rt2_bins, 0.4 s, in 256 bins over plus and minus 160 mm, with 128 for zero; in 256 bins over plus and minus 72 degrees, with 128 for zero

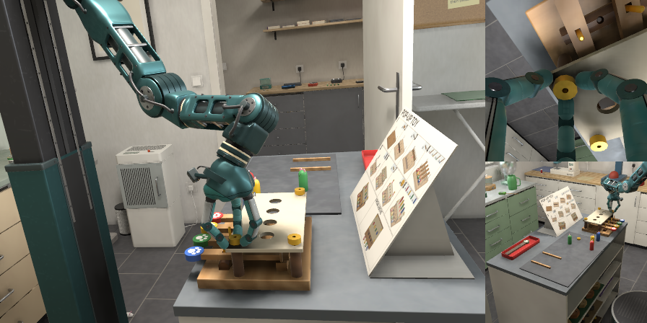R 444 -274 109, 1 1 -100, 83 56 1, 26, tips 0 -25 153, 18 10 151, -16 9 150. Base. Camera 612 -960 466, -19 94 -28, 98 17 -10

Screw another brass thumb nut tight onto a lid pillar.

0 128 128 128 127 128 214 205 128 128 128 129 128 128 126 129 128 128 128 128
